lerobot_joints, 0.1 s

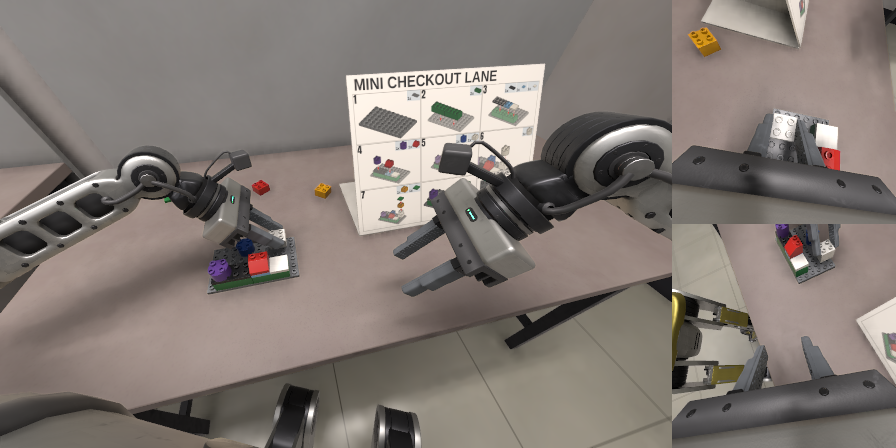R joints 68 48 -60 129 -78 76 -24, 307 -50 107, -12 58 -81, 98 20 0, 48. L joints 23 66 -25 127 -92 67 -23, 385 184 40, 25 -59 -77, -92 -40 0, 30. Torso joints 257. Base. Camera 119 15 372, 68 13 -72, 19 -98 0
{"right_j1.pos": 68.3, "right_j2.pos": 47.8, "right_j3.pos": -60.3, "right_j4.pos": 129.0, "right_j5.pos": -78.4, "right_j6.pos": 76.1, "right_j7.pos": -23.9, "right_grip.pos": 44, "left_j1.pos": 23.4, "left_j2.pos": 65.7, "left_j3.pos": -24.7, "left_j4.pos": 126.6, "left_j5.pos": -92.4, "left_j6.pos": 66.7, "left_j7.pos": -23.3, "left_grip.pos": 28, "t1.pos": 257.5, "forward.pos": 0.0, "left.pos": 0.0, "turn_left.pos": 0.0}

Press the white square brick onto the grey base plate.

{"right_j1.pos": 68.2, "right_j2.pos": 47.8, "right_j3.pos": -60.3, "right_j4.pos": 129.0, "right_j5.pos": -78.4, "right_j6.pos": 76.1, "right_j7.pos": -23.9, "right_grip.pos": 44, "left_j1.pos": 23.3, "left_j2.pos": 65.9, "left_j3.pos": -24.7, "left_j4.pos": 126.5, "left_j5.pos": -92.3, "left_j6.pos": 66.6, "left_j7.pos": -23.5, "left_grip.pos": 19, "t1.pos": 257.4, "forward.pos": 0.0, "left.pos": 0.0, "turn_left.pos": 0.0}
